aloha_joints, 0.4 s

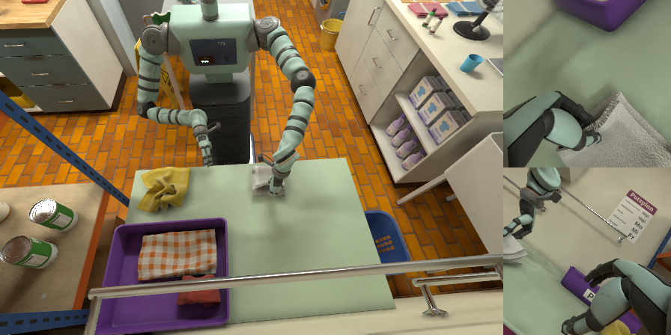R joints 32 28 -51 116 -14 -73 98, 513 -41 907, 68 21 -71, 72 0 69, 63, tips 12 1 105, 18 77 105, 3 77 105. L joints 88 40 -89 49 124 -73 45, 630 192 885, -45 -11 -89, -89 6 44, 2, tips 13 -29 105, 18 -43 104, 3 -44 104. Torso joints 242. Base. Camera 1023 79 1716, -50 5 -86, 8 100 1
[1.534, 0.702, -1.551, 0.860, 2.156, -1.280, 0.793, 0.02, 0.013, -0.029, 0.105, 0.018, -0.043, 0.104, 0.003, -0.044, 0.104, 0.551, 0.489, -0.887, 2.017, -0.251, -1.274, 1.702, 0.78, 0.012, 0.001, 0.105, 0.018, 0.077, 0.105, 0.003, 0.077, 0.105, 0.242, 0.000, 0.000, 0.000]

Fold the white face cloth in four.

[1.526, 0.636, -1.529, 0.731, 2.177, -1.308, 0.734, 0.00, 0.016, -0.061, 0.090, 0.017, -0.027, 0.096, 0.004, -0.038, 0.101, 0.551, 0.489, -0.887, 2.018, -0.251, -1.274, 1.702, 0.79, 0.012, 0.002, 0.105, 0.018, 0.077, 0.105, 0.003, 0.078, 0.105, 0.242, 0.000, 0.000, 0.000]
